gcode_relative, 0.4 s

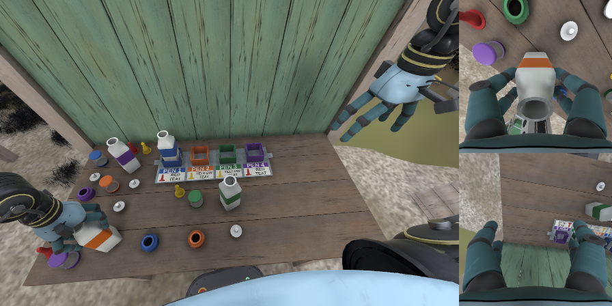R 334 -391 339, 0 0 -100, 0 100 0, 112, tips 19 -66 131, 19 66 131, -19 66 131, -19 -66 131. L 335 325 113, 0 0 -100, 57 -82 0, 52, tips 19 34 131, 19 -34 131, -19 -34 131, -19 34 131. Base. Camera 125 -18 614, 60 -15 -79, -24 -97 0

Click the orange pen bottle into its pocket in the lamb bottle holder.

T2 G91 G1 X2.2 Y-5.9 Z21.7 A-0.1 B-0.2 C-0.5 S34.7
T2 M100 (thumb) 0.0 -16.1 -4.7
T2 M100 (index) 0.0 24.3 -9.7
T2 M100 (middle) 0.0 24.2 -10.3
T2 M100 (ring) 0.0 -24.9 -9.7
